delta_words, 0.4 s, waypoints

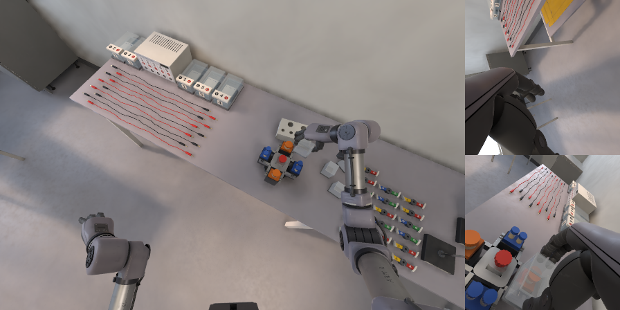R 301 686 308, -1 100 -1, -85 0 53, 54, tips 15 12 125, 23 80 125, 5 80 125, -12 43 55, -28 40 51. L -449 654 -41, -68 63 -36, 24 -27 -93, 96, tips 15 12 123, 26 -105 124, 5 -106 125, -16 -106 122, -40 -102 103. Base. Camera 917, 0 93 36, 100 0 0

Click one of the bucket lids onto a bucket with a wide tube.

R left 37 down 23 away 45 ccw 4 close 14t505542489i498478496m500479494r500499501l500500500 L right 0 tipaway 0 B500500500
